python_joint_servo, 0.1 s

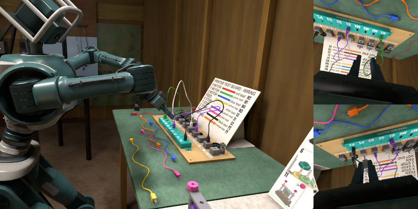R joints 99 8 -103 94 53 -78 94, 552 38 146, 70 -1 -71, 0 100 -1, 13. L joints 115 59 -113 118 59 -61 69, 543 246 199, 71 -1 -71, 1 100 0, 26. Torso joints 335. Base. Camera 213 -950 467, 26 93 -25, 97 -26 3
right.servo_j([1.726, 0.131, -1.796, 1.634, 0.918, -1.363, 1.644])
right.gripper.move(0.013)
left.servo_j([2.011, 1.023, -1.971, 2.061, 1.032, -1.068, 1.208])
left.gripper.move(0.026)
torso.move(0.335)
base.move(0.000, 0.000, 0.000)

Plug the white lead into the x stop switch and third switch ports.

right.servo_j([1.666, 0.028, -1.826, 1.468, 0.877, -1.300, 1.629])
right.gripper.move(0.000)
left.servo_j([2.017, 1.106, -1.981, 2.033, 1.058, -1.027, 1.096])
